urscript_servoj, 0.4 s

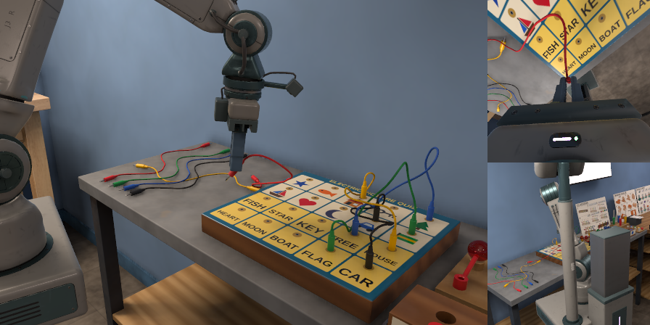R joints -28 23 -61 110 22 66 -16, 448 -146 965, -9 5 -100, -43 -90 -1, 9. Torso joints 438. Base. Camera 96 -759 1222, 48 81 -34, 86 -51 0
servoj([-0.4937, 0.3974, -1.0626, 1.9253, 0.3767, 1.1481, -0.2877])
rq_move(234)
set_torso([0.438])
set_base([0.000, 0.000, 0.0000])

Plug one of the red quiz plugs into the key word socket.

servoj([-0.4584, 0.4302, -1.0991, 1.8768, 0.4636, 0.9525, -0.1884])
rq_move(255)
